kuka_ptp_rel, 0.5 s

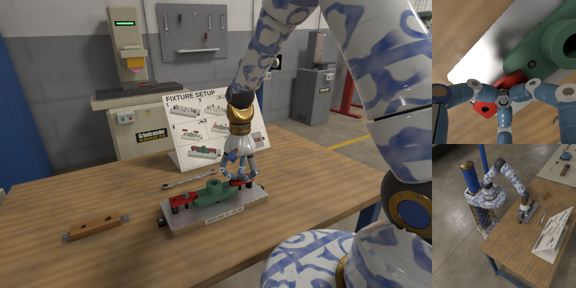R joints 4 31 4 111 -2 38 -15, 490 -6 67, -1 1 -100, 96 28 0, 15, tips 0 -16 133, 14 8 133, -12 8 133. Torso joints 582. Base. Camera -12 304 449, 82 -39 -41, -44 -90 -4

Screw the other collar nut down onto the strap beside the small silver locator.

PTP_REL {A1 -12.29, A2 0.76, A3 -15.16, A4 -0.26, A5 12.49, A6 0.87, A7 51.07}
GRIP(0.5)
